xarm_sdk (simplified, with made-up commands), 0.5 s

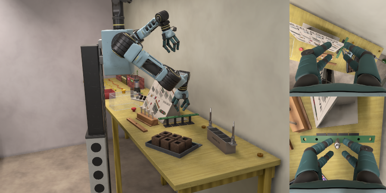R 407 124 120, -5 29 -96, 99 17 0, 22, tips 19 -19 131, 19 19 131, -19 19 131, -19 -19 131. L 398 288 473, 32 5 -95, 59 -79 16, 29, tips 18 23 131, 19 -23 131, -19 -23 131, -19 23 131. Base. Camera 62 -1547 622, 7 97 -24, 100 -8 -4
right.set_servo_cartesian([407.0, 123.5, 119.8, 180.0, -17.2, 99.5])
right.set_gripper_position(168)
right.move_thumb(18.6, -18.9, 131.0)
right.move_index(18.6, 19.3, 130.9)
right.move_middle(-18.6, 18.8, 131.0)
right.move_ring(-18.6, -19.3, 131.0)
left.set_servo_cartesian([398.4, 287.6, 472.7, 170.5, -16.3, 39.6])
left.set_gripper_position(221)
left.move_thumb(18.3, 22.7, 131.0)
left.move_index(18.6, -22.5, 131.1)
left.move_middle(-18.6, -23.0, 130.7)
left.move_ring(-18.6, 23.0, 130.8)
base.move(0.0, 0.0, 0.0)

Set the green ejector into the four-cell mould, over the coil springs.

right.set_servo_cartesian([406.1, 123.3, 120.2, 180.1, -17.1, 99.0])
right.set_gripper_position(57)
right.move_thumb(18.6, -10.4, 131.1)
right.move_index(18.6, 11.4, 130.9)
right.move_middle(-18.6, 10.8, 131.0)
right.move_ring(-18.6, -11.3, 131.1)
left.set_servo_cartesian([398.8, 287.4, 472.9, 170.5, -16.3, 39.6])
left.set_gripper_position(220)
left.move_index(18.6, -22.8, 131.2)
left.move_middle(-18.6, -22.5, 130.6)
left.move_ring(-18.6, 22.5, 130.7)
base.move(0.1, -0.1, 0.0)
